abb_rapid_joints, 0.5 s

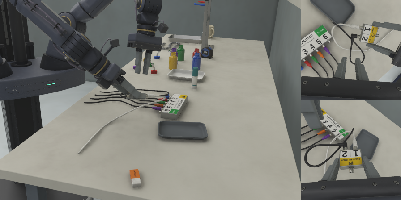R joints -32 64 -10 70 50 29 73, 593 194 120, 26 67 -69, 95 -6 30, 54. L joints 40 33 43 90 147 -58 9, 524 276 167, 17 -23 -96, -4 -97 23, 20. Torso joints 507. Camera 1427 -300 483, -77 52 -37, 56 83 2
T_ROB_R: MoveAbsJ [-32.0,64.3,-10.1,70.1,49.7,28.7,72.6], vmax, fine, tool0;
T_ROB_R: g_MoveTo 53.9;
T_ROB_L: MoveAbsJ [39.6,32.6,42.8,90.5,147.4,-57.6,9.4], vmax, fine, tool0;
T_ROB_L: g_MoveTo 20.2;
Set_torso [506.9];

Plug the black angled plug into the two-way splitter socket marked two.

T_ROB_R: MoveAbsJ [-33.2,74.8,-11.2,57.3,56.8,25.9,89.6], vmax, fine, tool0;
T_ROB_R: g_MoveTo 44.4;
T_ROB_L: MoveAbsJ [52.8,26.4,49.5,95.2,151.1,-58.9,1.9], vmax, fine, tool0;
Set_torso [507.7];
